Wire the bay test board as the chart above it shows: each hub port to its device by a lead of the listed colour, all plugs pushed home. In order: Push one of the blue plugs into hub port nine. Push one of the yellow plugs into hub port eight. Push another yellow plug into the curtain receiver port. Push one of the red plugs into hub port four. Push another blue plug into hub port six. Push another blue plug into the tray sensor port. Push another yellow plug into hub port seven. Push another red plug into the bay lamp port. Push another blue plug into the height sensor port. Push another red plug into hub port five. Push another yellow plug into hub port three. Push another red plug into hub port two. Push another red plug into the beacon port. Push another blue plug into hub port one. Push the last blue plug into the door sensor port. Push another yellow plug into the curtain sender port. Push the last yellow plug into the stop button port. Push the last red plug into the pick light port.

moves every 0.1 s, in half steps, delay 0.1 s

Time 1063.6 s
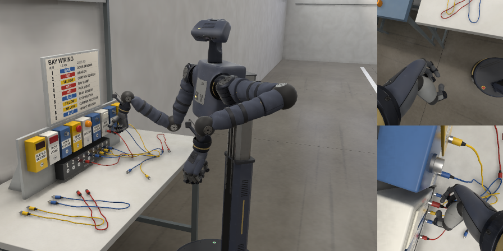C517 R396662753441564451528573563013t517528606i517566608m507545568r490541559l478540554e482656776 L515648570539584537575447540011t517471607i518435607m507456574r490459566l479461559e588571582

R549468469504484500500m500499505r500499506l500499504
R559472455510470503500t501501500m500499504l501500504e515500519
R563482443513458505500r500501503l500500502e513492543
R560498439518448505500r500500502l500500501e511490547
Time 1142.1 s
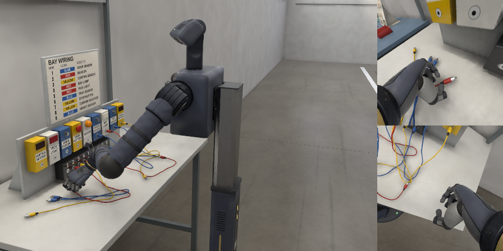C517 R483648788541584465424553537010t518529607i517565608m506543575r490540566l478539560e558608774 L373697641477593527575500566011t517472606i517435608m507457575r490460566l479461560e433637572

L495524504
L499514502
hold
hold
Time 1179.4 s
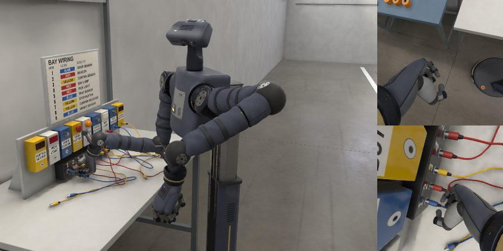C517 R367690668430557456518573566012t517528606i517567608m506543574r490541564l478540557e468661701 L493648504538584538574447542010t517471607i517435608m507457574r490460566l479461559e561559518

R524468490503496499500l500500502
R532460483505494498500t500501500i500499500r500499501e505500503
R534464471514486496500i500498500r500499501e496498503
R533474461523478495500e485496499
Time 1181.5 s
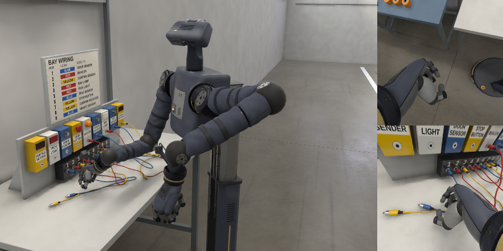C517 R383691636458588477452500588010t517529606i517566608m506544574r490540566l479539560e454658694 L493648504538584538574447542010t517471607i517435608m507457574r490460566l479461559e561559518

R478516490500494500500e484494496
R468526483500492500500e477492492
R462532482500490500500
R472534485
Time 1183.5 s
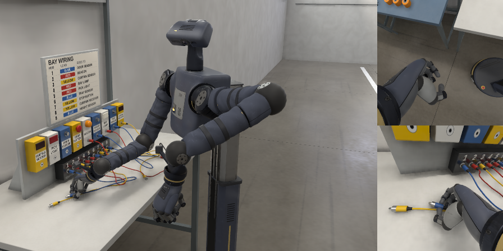C517 R375701631460588474445500584003t518533605i519558608m506544572r490540564l479539558e449656690 L493648504538584538574447542010t517471607i517435608m507457574r490460566l479461559e561559518

Rt500506498m500500497r500500497
Rm500500497r500500497l501501498
Rm500500497r500500497l500500498
Rt500507497i502491496m500500497r500500497l500500498
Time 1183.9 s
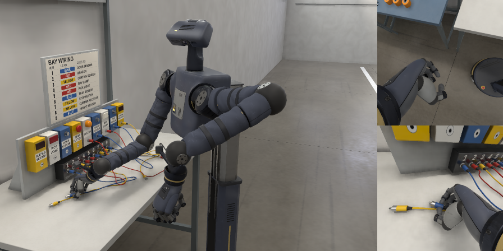C517 R375701630460588474445500584002t519534605i518558608m507544569r491540561l479539555e449656690 L493648504538584538574447542010t517471607i517435608m507457574r490460566l479461559e561559518

Rt501514494i503486492m500500497r499501498l500501498
R498504504t502519489i504481487m500501498
R498496504t501520489i504480487m500501498r500501499l500501499
R498484504m500501498r500501499l500501499
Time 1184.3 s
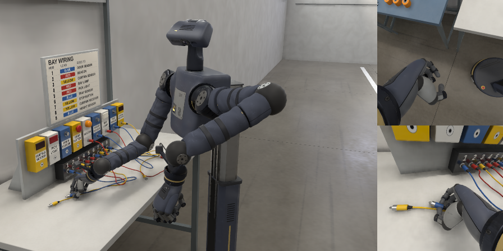C517 R375701631460588474445500584002t519534605i518558608m507544565r490540558l479541553e449656691 L493648504538584538574447542010t517471607i517435608m507457574r490460566l479461559e561559518

R500466504498500499500t502519490i504482488r500501498
R502452505496504498500t501514492i503486491m500501498l500501498
R502448513491510495500t501511494i502488493r500501499
R501450519485516494500e497498510
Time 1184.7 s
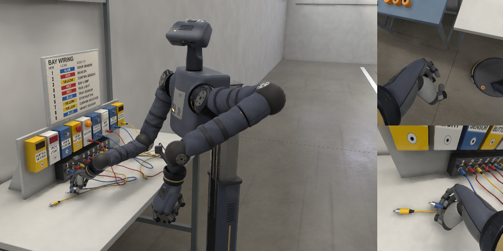C517 R375693632461588473447502585003t518534606i518558608m507545562r490541556l478542551e449656692 L493648505538584538574447542010t517471607i517435608m507457574r490460566l479461559e561559518

R503458529479524493500r499502499e502500513
R503464536473530490500
R505468541469532490500t501513493i503487492m500499501
R505468541468534492500l500500501
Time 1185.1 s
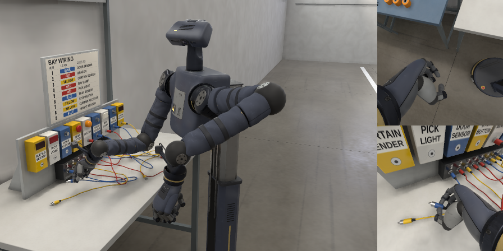C517 R375684638461585466465521591003t518534606i518558608m507546562r490543556l478542550e451657694 L493648504538584538574447542010t517471607i517435608m507457574r490460566l479461559e561559518

R504468543469534494500t501514492i503486491
R503466545471534495500
R504466548470536497500i503485491
R503462549469536499500t502515492e520506504
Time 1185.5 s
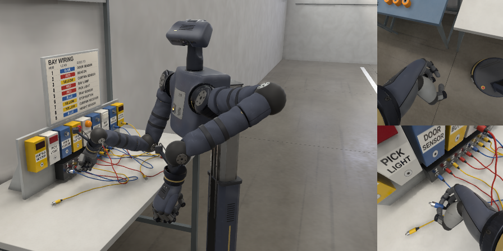C517 R376676647454578457490544589002t518534606i519558608m507545563r489543556l478542551e456659695 L493648504538584538574447542010t517471607i517435608m507457574r490460566l479461559e561559518

R503460554469536499500t502516491i503484490e518506505
R502460556470536500500e518506501
R499462552472534501500i503484489
R496464550476530503500
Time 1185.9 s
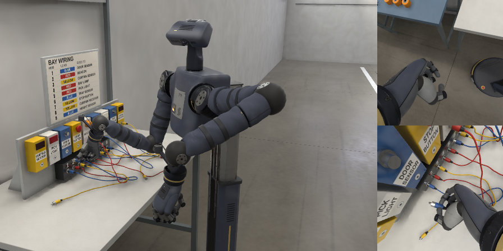C517 R376667659442567454513563576002t518534606i518558608m507545563r489543556l478542551e460660695 L493648505538584538574447542010t517471607i517435608m507457574r490460566l479461559e561559518

R488476543482524504500
R480490532486516504500
R471504523494508503500
R469510515
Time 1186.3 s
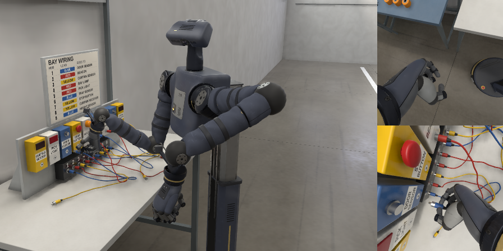C517 R373663667434560455522573565002t518534606i519558608m507545563r489543556l478542551e461660694 L493648504538584538574447542010t517471607i517435608m507457574r490460566l479461559e561559518

R475510509500502500500
R485506506
R494502503
hold
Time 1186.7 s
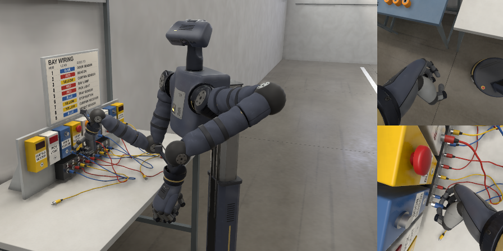C517 R368665669433560456523573564002t518534606i519558608m507545563r489543556l478542551e459659695 L493648504538584538574447542010t517471607i517435608m507457574r490460566l479461559e561559518

hold
hold
hold
hold
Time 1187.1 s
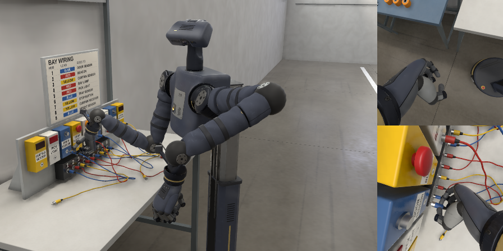C517 R368665669433559456523573564002t518534606i519558608m507545563r489543556l478542551e459659695 L493648504538584538574447542010t517471607i517435608m507457574r490460566l479461559e561559518

R497500501499498497500
R495498502498496492500e481494506
R491498504498496492500
R488500505498498495500
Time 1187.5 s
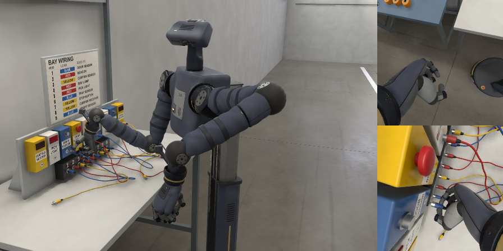C517 R367664669435561455524573564002t518534606i519558608m507545563r489543556l478542551e457659695 L493648504538584538574447542010t517471607i517435608m507457574r490460566l479461559e561559518

R486498504
R488498505
R490500506
R488498505500500500500t502517490i503483488
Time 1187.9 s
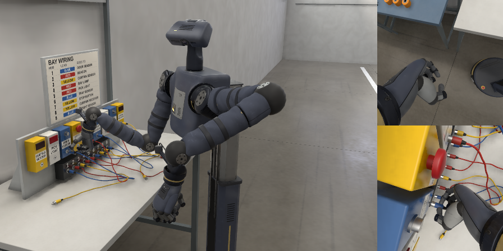C517 R365665670437562454525573564002t518534606i519558608m507545563r489543556l478542551e454658695 L493648504538584538574447542010t517471607i517435608m507457574r490460566l479461559e561559518

R485498506t503519489i504481487e486494508
R484498505t503520488i504480486e484492516
R481498506e485492519
R480498507e483492518
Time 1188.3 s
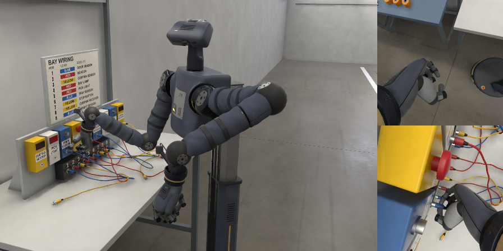C517 R364664671437563453526573564002t517534606i518558609m507545563r489543556l478542551e452657697 L494648504538584538574447542010t517471607i517435608m507457574r490460566l479461559e561559518

R480498507
R483498507
hold
hold
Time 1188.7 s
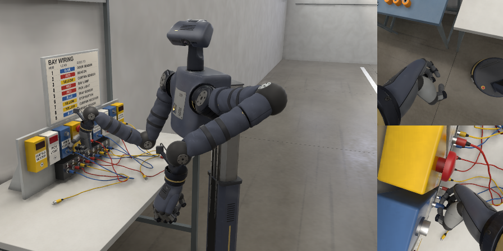C517 R363664671437563453526573564002t516535606i518558609m507545563r489543556l478542551e450656699 L494648504538584538574447542010t517471607i517435608m507457574r490460566l479461559e561559518

hold
hold
hold
hold
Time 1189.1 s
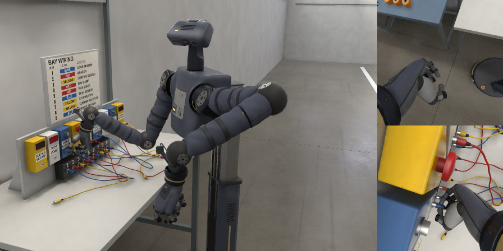C517 R362664671437563453526573564002t516535606i518558609m507545563r489543556l478542551e450656699 L494648504538584538574447542010t517471607i517435608m507457574r490460566l479461559e561559518

hold
hold
Rt504519489i504481487
R485498506t502509495i502490494
R491498504t500499500i500499500
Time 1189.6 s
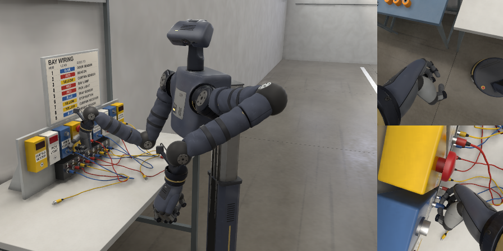C517 R362664671437563454526573564002t515535606i518558609m507545563r489543556l478542551e450656699 L494648504538584538574447542010t517471607i517435608m507457574r490460566l479461559e561559518

R496500503t500498500i500501500
R503500499t501497500i500502500
R506500497t501496502i500504500
R510498494t500494501i499507499m500499503r500498502l500499502
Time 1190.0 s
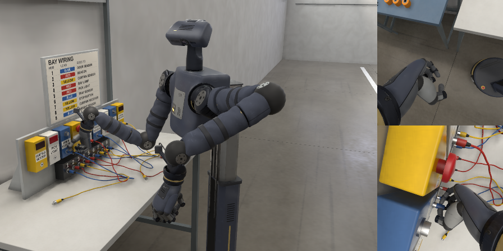C517 R362664671437562454525573563007t516531606i518561609m507545563r489543556l478542551e451656699 L493648505538584538574447542010t517471607i517435608m507457574r490460566l479461559e561559517

R515490492t501497500i499505499m500499507r500499504l500499503 L503500499
R519480490i500502499m500498507r501497504l501498505
R517472482503494499500t501501500m500500506r500499505l501499503
R507468467507486499500i500499500m500500505r500500504l501498503
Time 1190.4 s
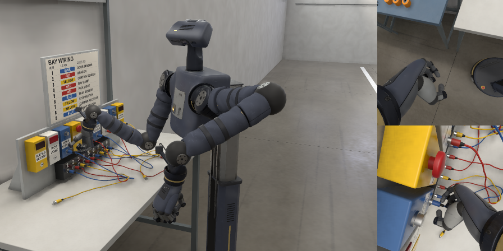C517 R366661669437562454525573564011t517528606i517566608m507543570r490540560l478540555e452657698 L493648504538584538574447542010t517471607i517435608m507457574r490460566l479461559e561559518

R483474443515474501500r500500504l501499503 L498500499
R461488426521462503500r500499503e440470488 L498500499
R449510418526454503500r500500502l500500502
R452532417529450505500
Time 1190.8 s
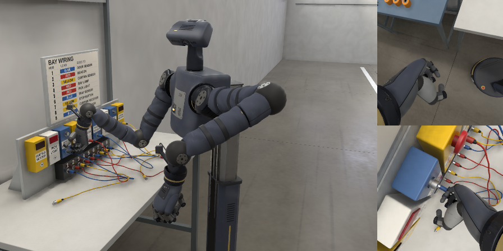C517 R361657656447568449508564577010t517529606i517565608m507543574r490540565l479539558e443653696 L493648504538584538574447542010t517471607i517435608m507457574r490460566l479461559e561559518

R466550420530448507500r500500501
R484556425531448510500
R502554433530448512500
R514548441529448514500
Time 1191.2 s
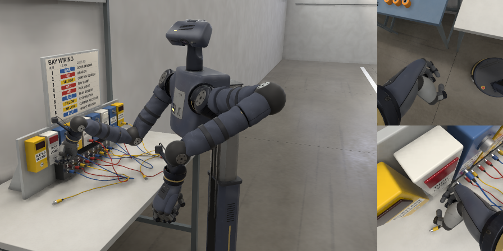C517 R356668639463578449474544586010t517529606i517565608m507543574r490540566l478539559e436648692 L493648504538584538574447542010t517471607i517435608m507457574r490460566l479461559e561559518

R525544450530448516500e502502517
R535542457532450517500
R541542466531452519500
R546542470526456519500
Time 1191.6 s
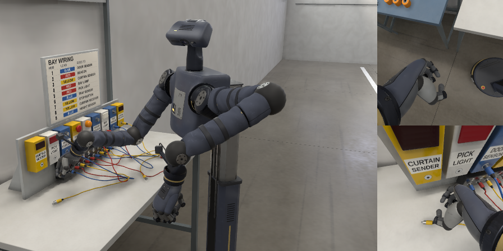C517 R363679628472586458434515574010t517529606i517565608m507543574r490540566l478539559e437649696 L493648505538584538574447542010t517471607i517435608m507457574r490460566l479461559e561559518

R539546478521466516500
R528546486514474512500
R515538492508486507500
R505528498503496504500
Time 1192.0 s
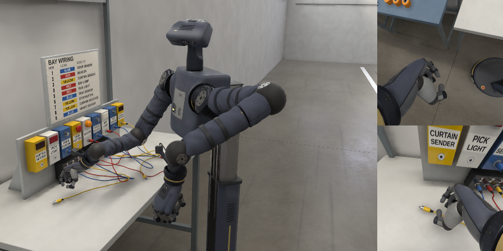C517 R370688625472588462420501561010t517529606i517565608m507543574r490540566l478539559e440651699 L493648504538584538574447542010t517471607i517435608m507457574r490460566l479461559e561559518

R501514498
hold
hold
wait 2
R492506493e491494495
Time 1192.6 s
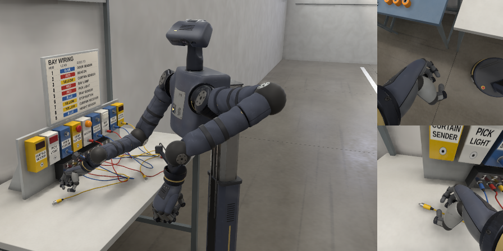C517 R370691624471588463420500560010t517529606i517565608m507543574r490540566l478539559e441652699 L493648504538584538574447542010t517471607i517435608m507457574r490460566l479461559e561559518

R485516485
R479526475500502500500
R476534469500504500500
R481534476
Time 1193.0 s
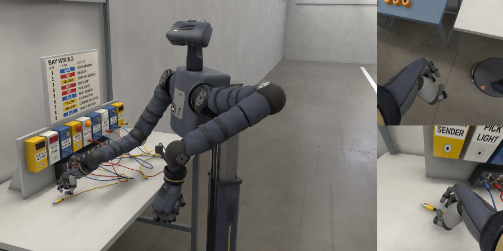C517 R367694621471588463420500561010t517529606i517565608m507543574r490540566l478539559e440651695 L493648505538584538574447542010t517471607i517435608m507457574r490460566l479461559e561559518

R489532487
R496524495
R498514499
R500508500
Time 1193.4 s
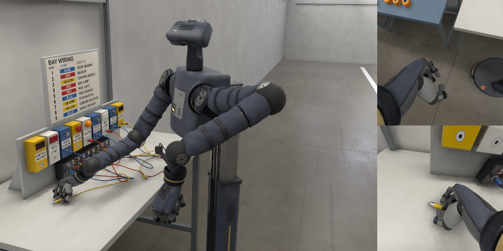C517 R364701617471588463421500561010t517529606i517565608m507543574r490540566l478539559e440651688 L493648504538584538574447542010t517471607i517435608m507457574r490460566l479461559e561559518

hold
hold
Rt500504500i500496500
Ri500495500
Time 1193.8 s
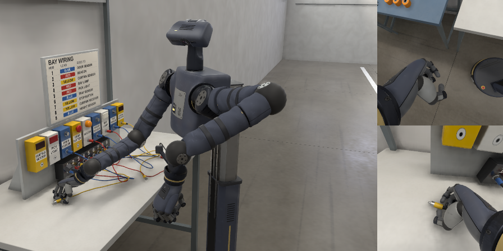C517 R364701617471588463421500561010t517529606i517565608m507543574r490540566l478539559e440651688 L493648504538584538574447542010t517471607i517435608m507457574r490460566l479461559e561559518

Rt500504500i500495500
Ri501495500
Rt500497500i501495500
R502504501t500499499i500499499
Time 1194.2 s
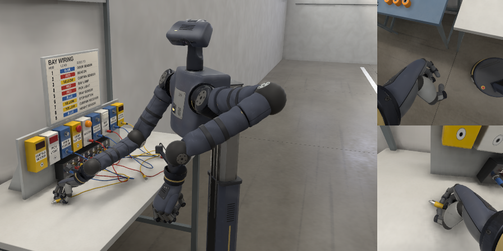C517 R364701617470588463421499561004t518532606i518559608m507543574r490540566l478539559e440651688 L493648505538584538574447542010t517471607i517435608m507457574r490460566l479461559e561559518

Rt500503499i500498498m500500498r500501498l501501498
Rt501508497i501495497m500500497r500500497
R502502501t501513494i502489494m500500497r500500497l501500497
R500500500t502518491i504484490m500500497r500500497l500500498
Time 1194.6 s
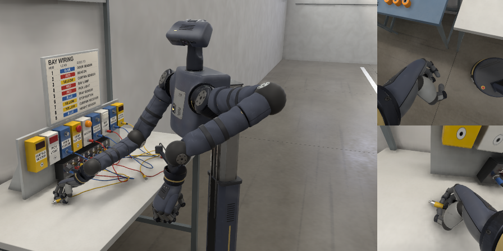C517 R364702617471588463421500561002t518534605i518558607m507543571r490540563l479540557e440651688 L493648504538584538574447542010t517471607i517435608m507457574r490460566l479461559e561559518

R500490500t502515492i503486491m500500497r500500497l500500498
R500478500t501512495i502487494m500500497r500500497l501501498
R499462502498502499500t501507498i502491497m500500497r500500497l501501498
R499450502497504496500i498491496m500500497l500501498e487494507
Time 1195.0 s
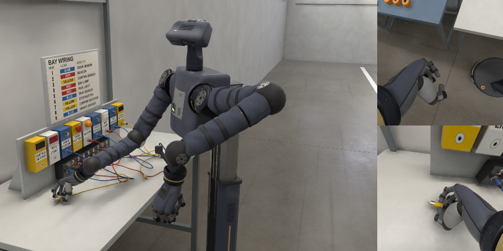C517 R364697617471588463422500562001t517534606i525557608m507543567r490540560l479540554e439650689 L493648504538584538574447542010t517471607i517435608m507457574r490460566l479461559e561559518

R500448504495512493500t502508496m500500497r500501497l500500498e487492500
R500450504491520491500t503510495i500490494m500500497l500500498e491494491
R500456504486528488500t502510495i502491495m500501498l500501498
R499464506481534485500t501509495r500501499
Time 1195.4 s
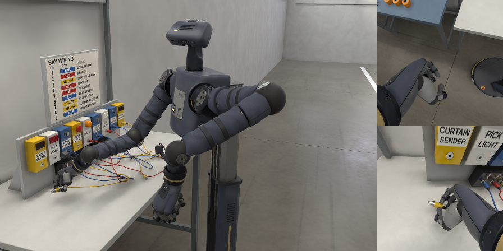C517 R364687618471588461429508570002t518534606i519558608m507543564r490541557l479541552e437649689 L493648505538584538574447542010t517471607i517435608m507457574r490460566l479461559e561559518

R500466509477538483500m500502499
R499468511476538485500r499501499
R500468509477538488500t502508496r499501499
R500468509476540489500
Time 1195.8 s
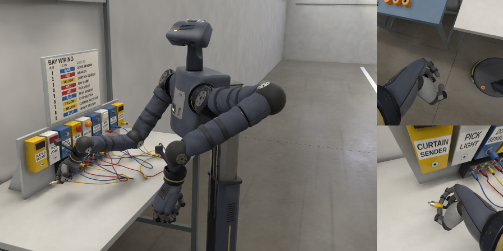C517 R364680620470584455453528584003t517534606i520558608m507545562r490542556l478542551e438649684 L493648504538584538574447542010t517471607i517435608m507457574r490460566l479461559e561559518

R498468508475540491500
R498470508474538493500e505498482
R500468509473538495500e506500485
R500468509472538496500e510502482
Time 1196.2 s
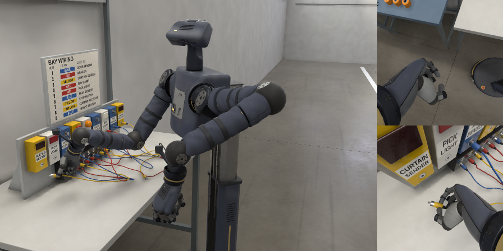C517 R363673621460577449481547586003t518534606i520558608m507546562r490543556l478542551e440649679 L493648504538584538574447542010t517471607i517435608m507457574r490460566l479461559e561559518

R501468507473538499500e513504480
R499468506475538500500e513504480
R496472507476538503500e512504482
R493476510477534504500e506502494
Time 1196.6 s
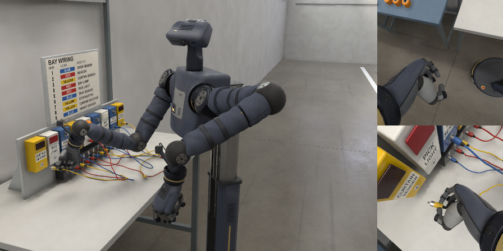C517 R362665623446567448505564577003t518534606i520558608m507546562r490543556l478542551e442650675 L493648504538584538574447542010t517471607i517435608m507457574r490460566l479461559e561559518

R485486510482526504500e493496510
R477496513487518502500e487494511
R472506514495510502500
R468510512
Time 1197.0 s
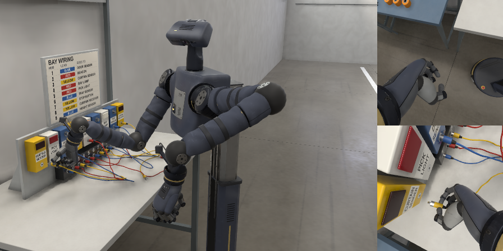C517 R357663626435559452517573566003t518534606i520558608m507546562r490543556l478542551e441649675 L493648505538584538574447542010t517471607i517435608m507457574r490460566l479461559e561559518

R476508507
R485506506
R494504503
hold
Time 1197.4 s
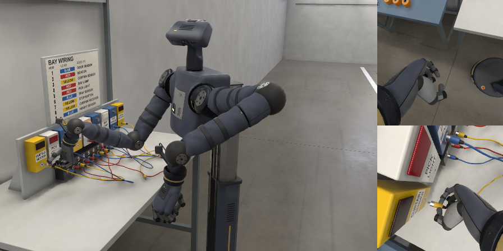C517 R354665627435559452517573567003t518534606i520558608m507546562r490543556l478542551e439648676 L493648504538584538574447542010t517471607i517435608m507457574r490460566l479461559e561559518

hold
hold
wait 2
R499500502497504496500t503509496r500501500
R495500504496510491500
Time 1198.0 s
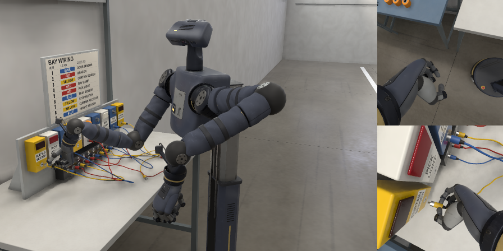C517 R354665627435559452517573566003t518534606i520558608m507546562r490543556l478542551e439648675 L493648504538584538574447542010t517471607i517435608m507457574r490460566l479461559e561559518

R491500504495512488500
R490500501495510488500
R489500503498506492500
R488500505
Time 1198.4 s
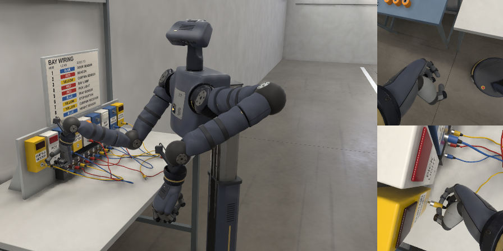C517 R352665628436562455527573562003t519534606i520558608m507546562r490543556l478542551e437646673 L493648504538584538574447542010t517471607i517435608m507457574r490460566l479461559e561559518

R488500505
R487498507
R485498508t502511495i500490494
R483498507t502513494i501488493
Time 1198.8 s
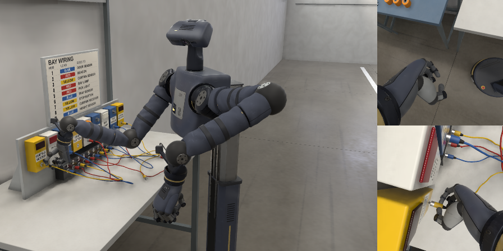C517 R350665628437563455529573562003t519534606i520558608m507546562r490543556l478542551e436645672 L494648504538584538574447542010t517471607i517435608m507457574r490460566l479461559e561559518

R482500508t501516492i503485491
R481500510t502517491i504483490
R479500509t503519489i504481488
R481500506t504520488
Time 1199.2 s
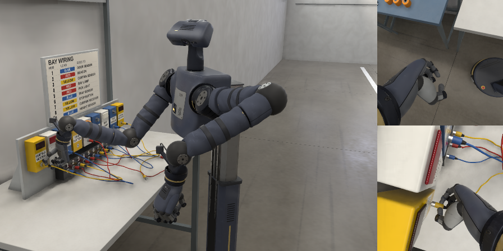C517 R348665629437563455529573562002t516534606i518558608m507546562r490543556l478542551e434644672 L494648504538584538574447542010t517471607i517435608m507457574r490460566l479461559e561559518

R484498505
hold
hold
R488498505t503515492i503484491
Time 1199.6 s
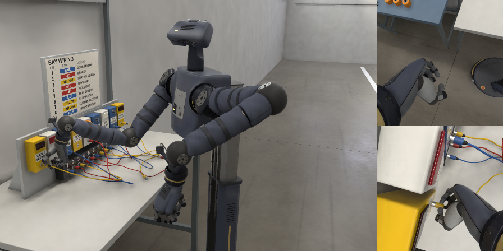C517 R348665629437564455529573562002t516535605i518558608m507546562r490543556l478542551e434644672 L494648504538584538574447542010t517471607i517435608m507457574r490460566l479461559e561559518

R491498504t501505498i501494498
R495498502t500499500i500501500
R500500500t500497501i499502500
R503500499t501496500i500502499
